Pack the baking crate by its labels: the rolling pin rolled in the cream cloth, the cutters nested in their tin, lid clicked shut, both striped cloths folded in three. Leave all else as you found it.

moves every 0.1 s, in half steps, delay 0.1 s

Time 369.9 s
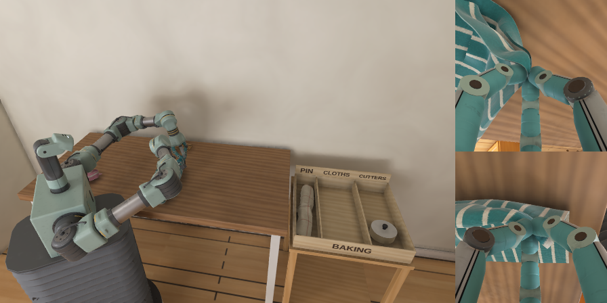C533 R423725530505599514431513429000t500495646i506503646m490504649e439666453 L433725585525597499557486581000t500505648i509492648m494496648e352683595

R552546488491500502500 L552546488501498506500
R552546488491498504500 L552548488501498506500
R552548488491498504500 L552548488501498506500
R552548488491498504500 L552548488501498506500
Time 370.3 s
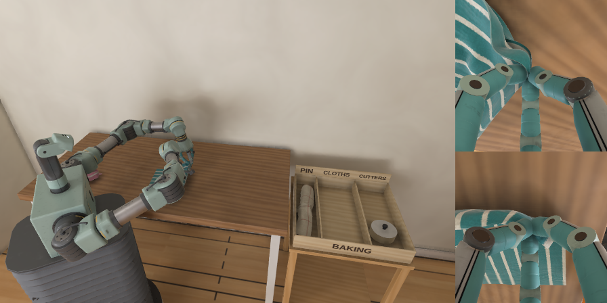C533 R433735528503600509432509427000t500495646i506503646m490504649e440671453 L443734583521598499556489582000t500505648i509492648m494496648e361687591

R545552490491500502500 L548548487500498508500
R541552491491500502500 L544550488500500508500
R530544493491500502500 L533542489501500506500
R522532493 L522532493501500504500
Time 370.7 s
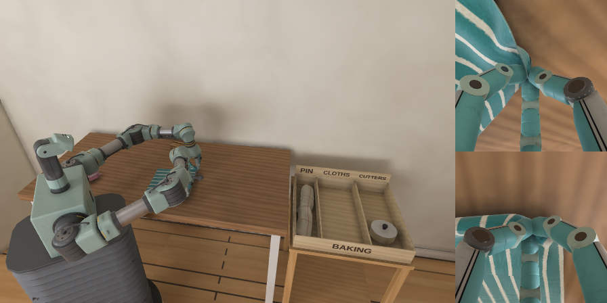C533 R442744527501600503432503427000t500495646i506503646m490504649e441677455 L452744581516599499556492582000t500505648i509492648m494496648e372690585

R510516494 L509516496
hold
hold
R499498498
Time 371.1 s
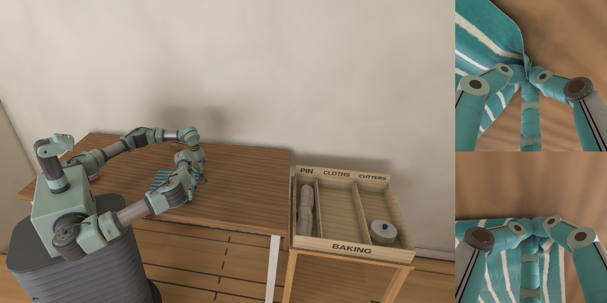C533 R445748526500600500432500426000t500495646i506503646m490504649e441679456 L455748581514599499556493582000t500505648i509492648m494496648e376692582

hold
hold
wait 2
Rt500510494i485491489m521490486
Rt500491499i503502497m502501495
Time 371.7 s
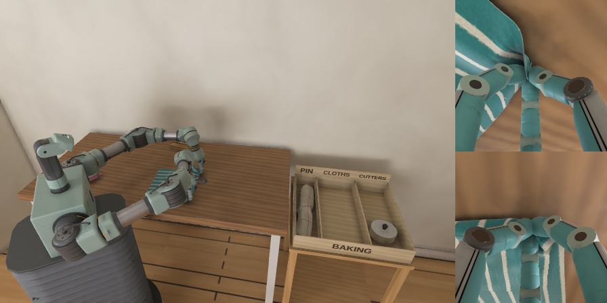C533 R445748526501600500432501426000t500495646i506503646m490504649e441679456 L455748581514599499556492582000t500505648i509492648m494496648e376692582

Rt500475501i523514500m481513498
Rt500465502i529517501m476516499
Rt500473501i527516501m473516500
Rt500485500i514508501m485509500
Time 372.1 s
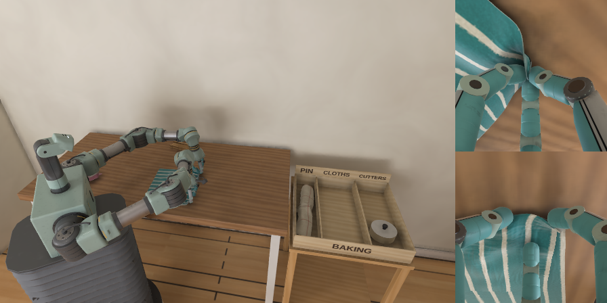C533 R445749526501600500432501427049t500466647i528516647m473516647e441680456 L455748581514599499556492582000t500505648i509492648m494496648e376692582

Ri506503500
Rt500498500m498501500
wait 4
R499496498
R497494497499498498500
R496490499499498496500
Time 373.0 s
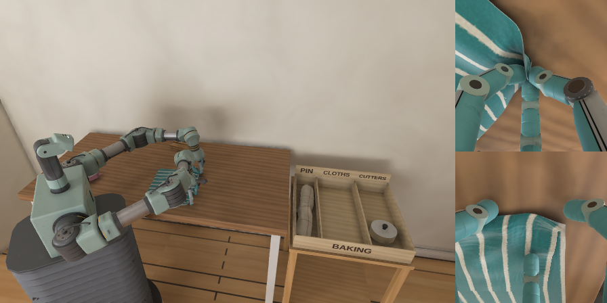C533 R445748526501600500432501427070t500457647i537521647m463522647e441680456 L455748581514599499556492582000t500505648i509492648m494496648e376692582

R496486499498498491500
R496484501498498489500
R496484501498498489500
R496484501498498489500
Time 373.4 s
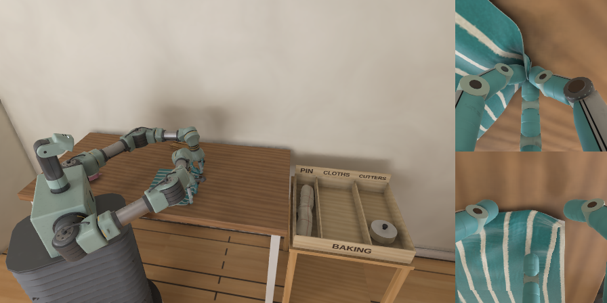C533 R445747526505600499433503426070t500457647i537521647m463522647e440678457 L455748581514599499556492582000t500505648i509492648m494496648e376692582

R496484501498498489500
R493488503497498487500
R491492504497498485500
R488498506497498485500
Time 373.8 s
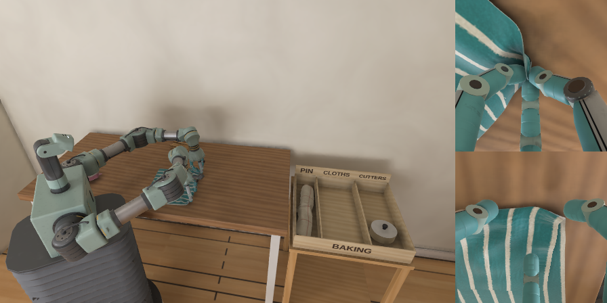C533 R444745527512599498434506425070t500457647i537521647m463522647e438675458 L455748581514599499556492582000t500505648i509492648m494496648e376692582

R490500506497498485500
R490504506496498489500
R495506503
R496510499
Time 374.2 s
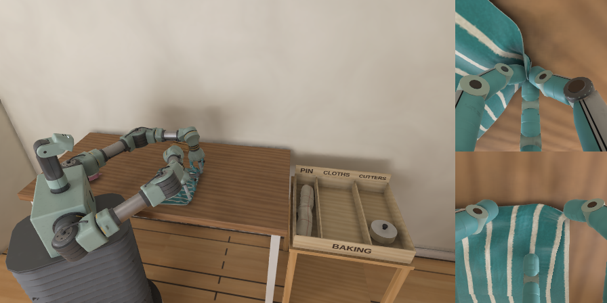C533 R443745529520598496436510424070t500457647i537521647m463522647e436673461 L455748581514599499556492582000t500505648i509492648m494496648e376692582

R499512496500500498500
R499512496
R499508496
hold
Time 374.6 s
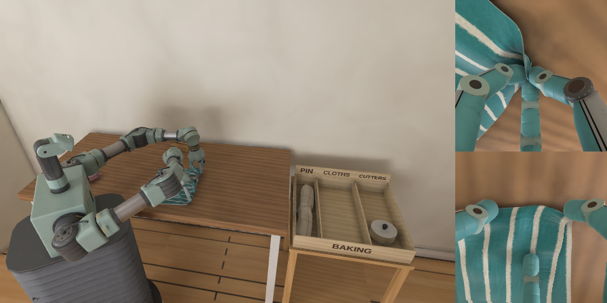C533 R443748529521598496436511424070t500457647i537521647m463522647e436674462 L455748581514599499556492582000t500505648i509492648m494496648e376692582

hold
R499498498
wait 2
R501496496
R506496493
R510496492
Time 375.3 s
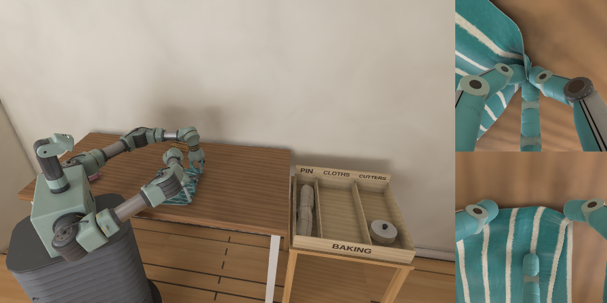C533 R443748529521598496436511424070t500457647i537521647m463522647e436675462 L455748581514599499556492582000t500505648i509492648m494496648e376692582

R515498489
R515498489
R517498488
R517496490
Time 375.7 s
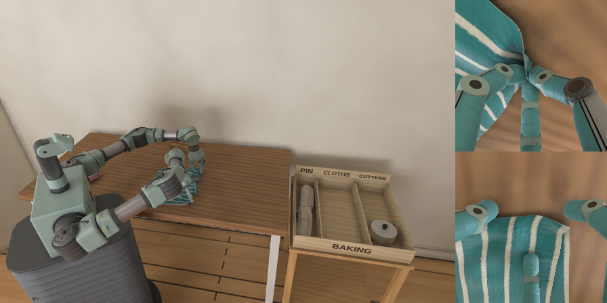C533 R445748527521598496436511424070t500457647i537521647m463522647e437675461 L455748581514599499556492582000t500505648i509492648m494496648e376692582

R517496490
R515498489
R515498487
R515498487
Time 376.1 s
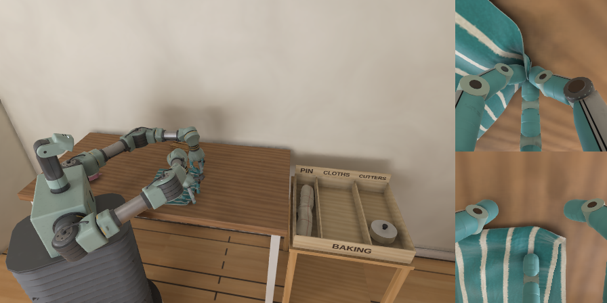C533 R448748526521598496436511424070t500457647i537521647m463522647e438675459 L455748581514599499556492582000t500505648i509492648m494496648e376692582

R515498489
R512498491
R508498492
hold
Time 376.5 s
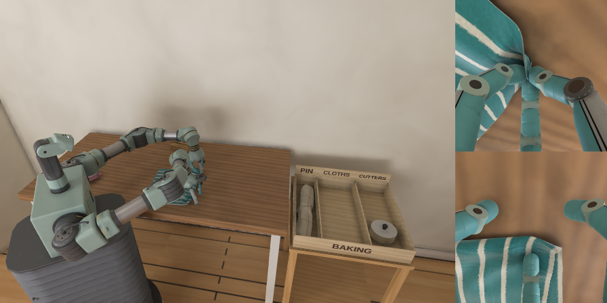C533 R451748525521598496436511424070t500457647i537521647m463522647e439675458 L455748581514599499556492582000t500505648i509492648m494496648e376692582

R501496496
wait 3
R496492499
R492486500
R487480503
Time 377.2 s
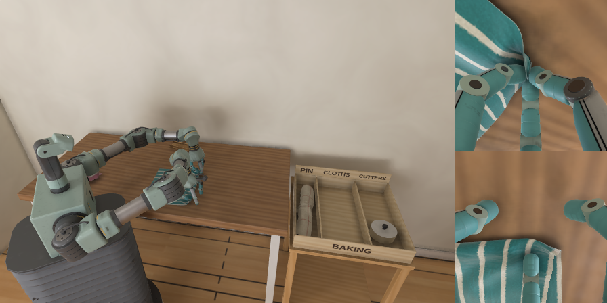C533 R452748524521598496436511424070t500457647i537521647m463522647e439675458 L455748581514599499556492582000t500505648i509492648m494496648e376692582

R482480506
R477486509
R473494510
R471498512
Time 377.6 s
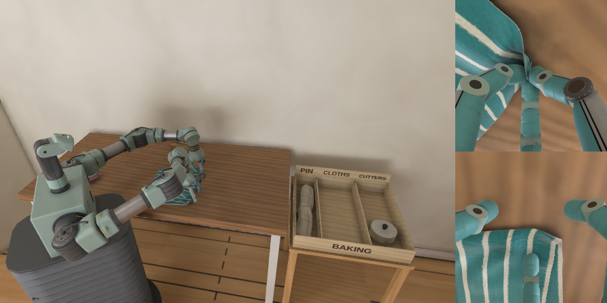C533 R449745526521598496436511424070t500457647i537521647m463522647e438673459 L455748581514599499556492582000t500505648i509492648m494496648e376692582

R471500512
R475506509
R481514504
R488516499
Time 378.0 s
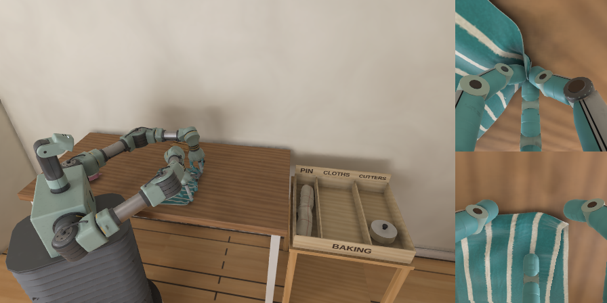C533 R445746528521598496436511424070t500457647i537521647m463522647e436673461 L455748581514599499556492582000t500505648i509492648m494496648e376692582

R494514499
hold
R499502498
hold
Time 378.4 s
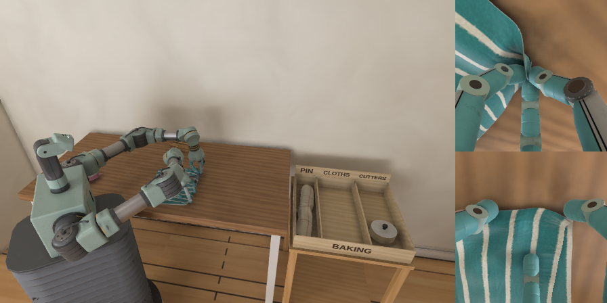C533 R443748529521598496436511424070t500457647i537521647m463522647e436675462 L455748581514599499556492582000t500505648i509492648m494496648e376692582

hold
R499498498
hold
R501498496
R505498495
R510498492
R515498489
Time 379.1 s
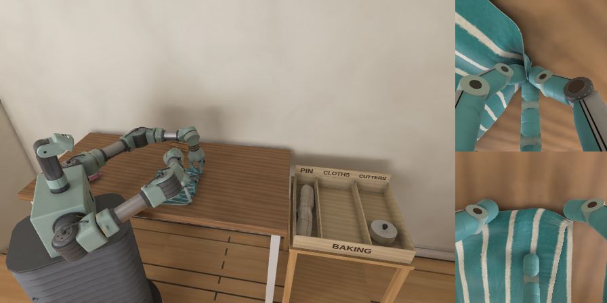C533 R444749528521598496436511424070t500457647i537521647m463522646e436675462 L455748581514599499556492582000t500505648i509492648m494496648e376692582

R515498489
R515498489m501500501
R515498489
R515498489
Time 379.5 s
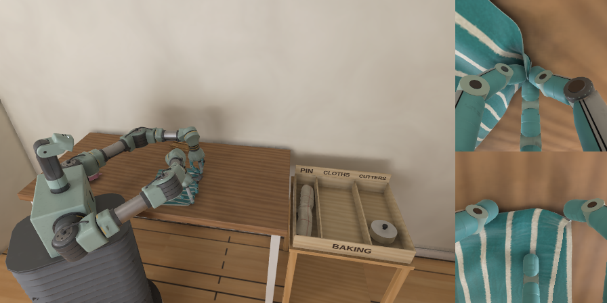C533 R446748527521598496436511424070t500457647i537521647m462522647e437675461 L455748581514599499556492582000t500505648i509492648m494496648e376692582

R515498489m501500500
R515498489
R515498489
R515498489
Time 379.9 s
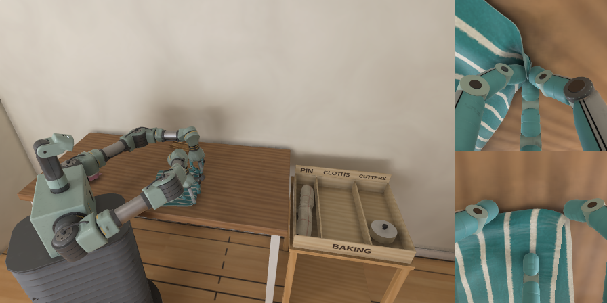C533 R449748526521598496436511424070t500457647i537521647m463521647e438675459 L455748581514599499556492582000t500505648i509492648m494496648e376692582

R512498491
R508498492
hold
hold
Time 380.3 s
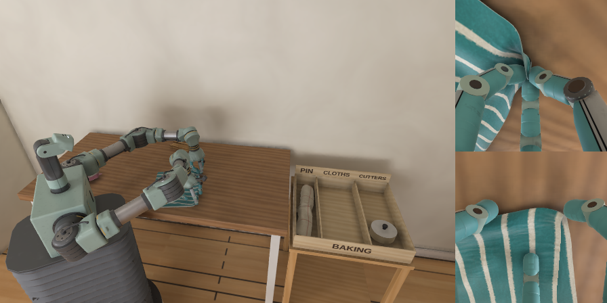C533 R451748525521598496436511424069t500457647i537521647m463521647e439675458 L455748580514599499556492582000t500505648i509492648m494496648e376692582

hold
Rm500500499
R497494497t500506500i495497500m506497500
R488480499t500512500i490494500m511494500
R477468501500496500500t500513500i489494500
R467468502499488504500t500513500i489494500m511494500e495490503
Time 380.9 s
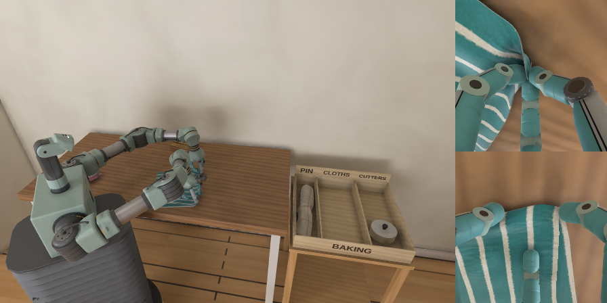C533 R451747525521598496436511424054t500466647i531517647m470517647e439675458 L455748581514599499556492582000t500505648i509492648m494496648e376692582

R462478503499478506500t500512500i489494500m511494500
R460490503498472508500t500504499i496498499m504498499
R460496503498468508500t500502500i499499500m501499500
R461500501498468508500t500502499i498499499m502498499
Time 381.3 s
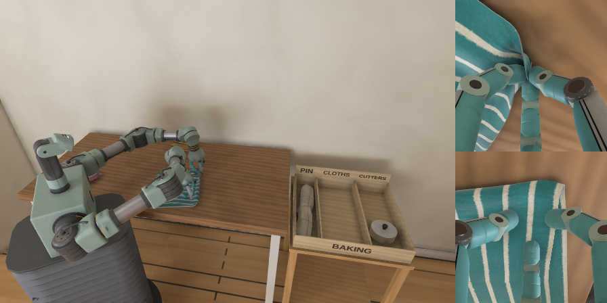C533 R445744526519598497444509418031t500477647i521512647m480512647e438672458 L455748581514599499556492582000t500505648i509492648m494496648e376692582

R461500501498468508500t500509497i490494496m510494496
R461500501498468508500t500502500i497498500m503498500
R458500503498468508500t500503499i496498499m504498499
R458500503498470508500t500497501i503502502m497502502
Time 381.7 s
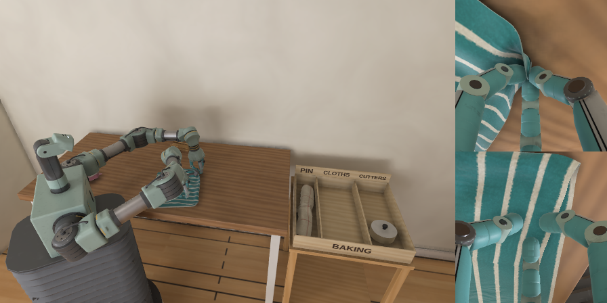C533 R438744526514599499462505408021t500482645i516509645m484509645e438672458 L455748581514599499556492582000t500505648i509492648m494496648e376692582

R460500503498470508500t500498501i501501501
R461500501498470508500
R461502501498468508500
R459502501498468508500
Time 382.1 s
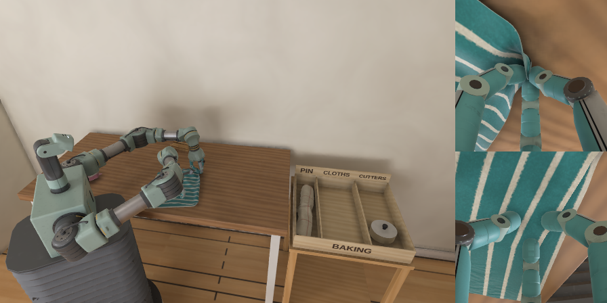C533 R431745527510599500479502402024t500480646i517510646m482510646e437672459 L455748581514599499556492582000t500505648i509492648m494496648e376692582

R460500503498468508500
R460500503498468508500
R460502503498470508500
R460510503498472508500
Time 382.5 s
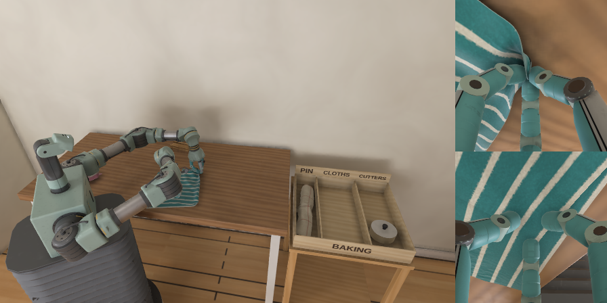C533 R424745528506600500498501400025t500480646i517510646m482510646e437673460 L455748581514599499556492582000t500505648i509492648m494496648e376692582

R465520502498476508500
R475528502
R484530498
R492520498500498500500
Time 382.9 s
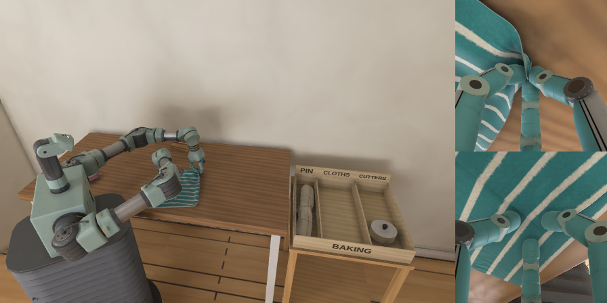C533 R419749529502600500511500401025t500480646i517510646m482510646e436675462 L455748581514599499556492582000t500505648i509492648m494496648e376692582

hold
hold
Rt500498500i503501500m498501500
Rt500488500i511506501m490506500
Rt500477500i521512501m480512500
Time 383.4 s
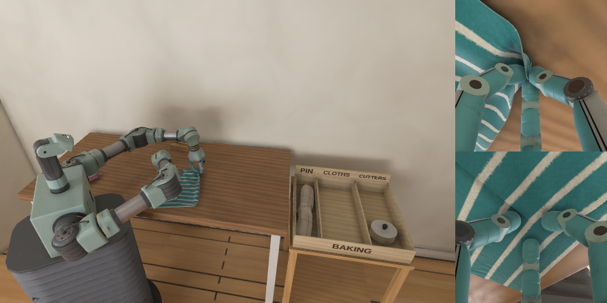C533 R418751529502600500512500401025t500479646i518510646m482510646e436677463 L455748580514599500556492582000t500505648i509492648m494496648e376692582

R499500498t500466499i530517499m471517499
Rt500468498i530517498m471517498
Rt500484499i524514497m477513497
Rt500502500i514508497m484508497
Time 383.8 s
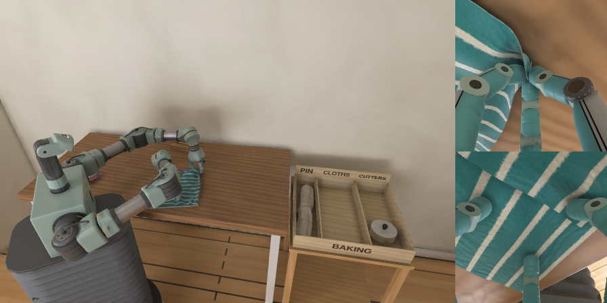C533 R418751529502600500512500401087t500446646i544525646m458525646e436677463 L455748581514599499556492582000t500505648i509492648m494496648e376692582

R497498497t500509502i502501500m492504499
R497498497t500506501i493496502m503498501
Rt500509500i482490502m518490502
Rt500515499i476486500m527485501
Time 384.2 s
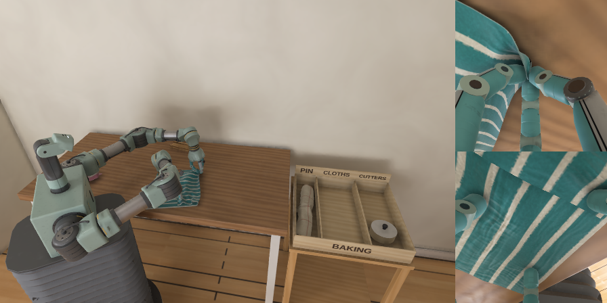C533 R418751529502600500512500401103t500447646i553531645m444532644e436677463 L455748580514599499556492582000t500505648i509492648m494496648e376692582

Rt500515499i479488499m524486499
Rt500512499i484491498m518490498
Rt500514498i487492497m514492497
Rt500510499i493496499m507496499
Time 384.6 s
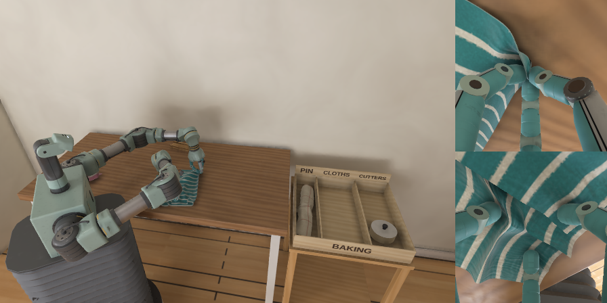C533 R418751529502600500511500401054t500461645i530517645m472516644e436677463 L455748581514599499556492582000t500505648i509492648m494496648e376692582

Ri498499501m502499501
Rt500502501i501501502m499501502
Ri502501502m498501502
Ri502502502m498501502
Ri502501501
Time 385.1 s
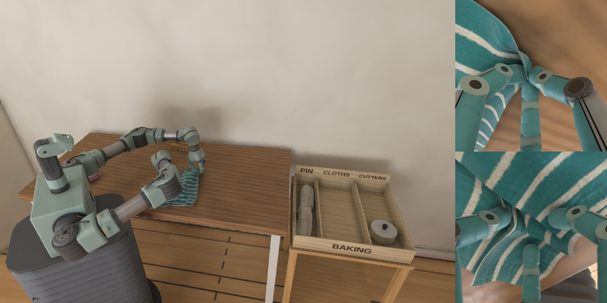C533 R418751529502600500511500401040t500470645i524514645m477513644e436677463 L455748580514599499556492582000t500505648i509492648m494496648e376692582

Rt500501501
Ri502501501
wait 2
R499482496
R499462496
R503442497500504500500t500499500m498501501
R510438494500508500500t500498500
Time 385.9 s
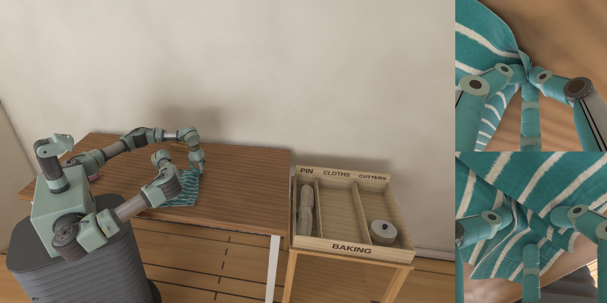C533 R418749529502600500512500401042t500471647i526515646m476514646e436675463 L455748581514599499556492582000t500505648i509492648m494496648e376692582

R520452492500516502500m498501500
R529472488500524502500i501501500
R536488488499528504500
R540496487500530502500
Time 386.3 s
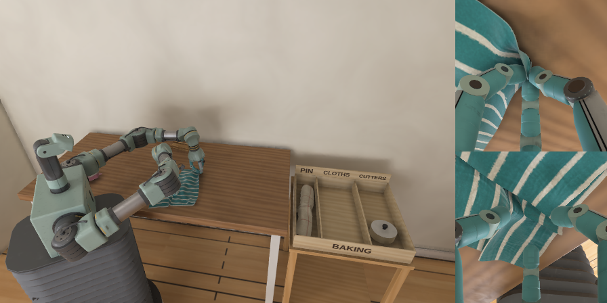C533 R421741528501600500504499400045t500469647i526515646m474515646e436671461 L455748581514599500556492582000t500505648i509492648m494496648e376692582

R540496489500530502500
R538496486501530502500
R538496486501530502500
R538496486501530502500
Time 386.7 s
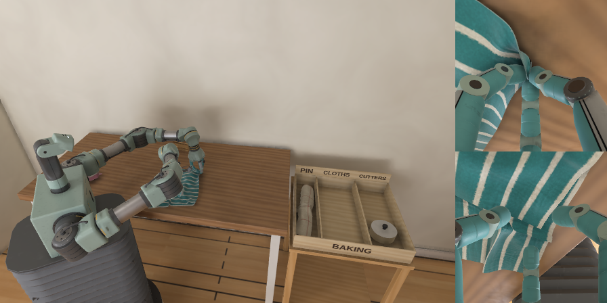C533 R427740527499600499486499401046t500469647i527516646m473515646e438671458 L455748581514599499556492582000t500505648i509492648m494496648e376692582

R538496488500530502500
R538496486499530504500
R538496486499530504500
R538496486501528502500
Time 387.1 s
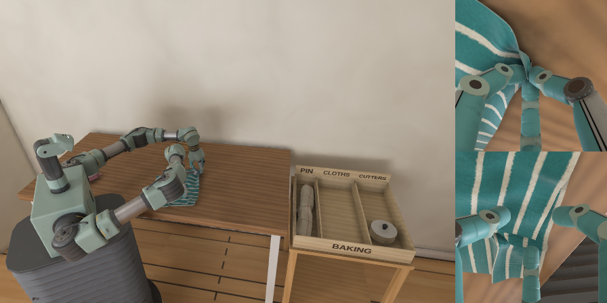C533 R434740525497600500469499405046t500469647i527516646m473515646e439672455 L455748581514599499556492582000t500505648i509492648m494496648e376692582

R538496488501528502500
R538496486501528502500
R538496486499530504500
R536496486500530502500
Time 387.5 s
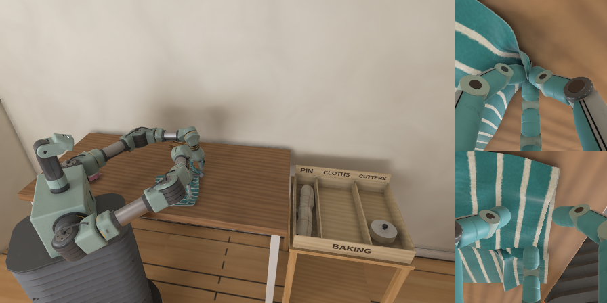C533 R441740523495600501453498412046t500469647i527516646m473515646e441673453 L455748581514599499556492582000t500505648i509492648m494496648e376692582

R536498488500530502500
R536506488500528502500
R536530488500520502500
R533552489
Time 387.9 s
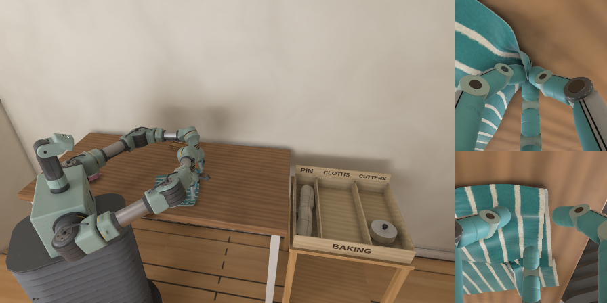C533 R447740522494600501439497421046t500469647i527516646m473515646e442674451 L455748581514599499556492582000t500505648i509492648m494496648e376692582

R525560491
R516548493
R507528496
hold
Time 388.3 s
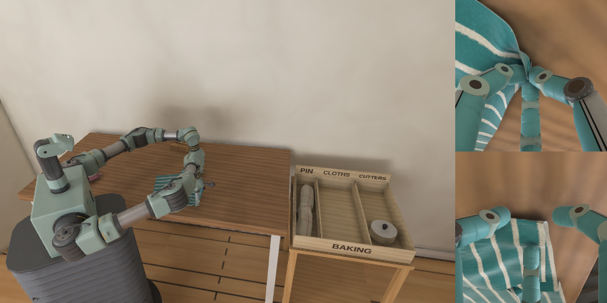C533 R452748521493600501435496424046t500469647i527516646m473515646e443680451 L455748581514599499556492582000t500505648i509492648m494496648e376692582

hold
hold
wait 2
Rt500505500i496498500m504498500
hold
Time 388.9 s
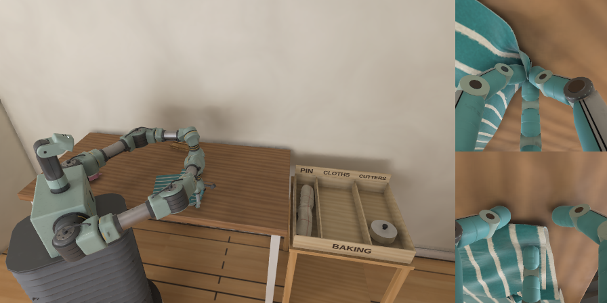C533 R453751521493600501435496424046t500469646i527516646m473515646e444681451 L455748581514599499556492582000t500505648i509492648m494496648e376692582

Rt500505500i497498500m504498500
Rt500505500i497498500m504498500
Rt500505500i497498500m504498500
Rt500505500i497498500m504498500
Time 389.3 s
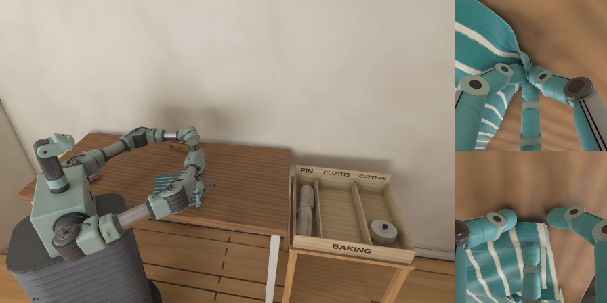C533 R453751521493600501435496424034t500477647i522513646m478513646e444681451 L455748581514599499556492582000t500505648i509492648m494496648e376692582

Rt500505500i496498500m504498500
Rt500505500i496498500m504498500
Rt500505500i496498500m504497500
Rt500505500i496498500m504497500
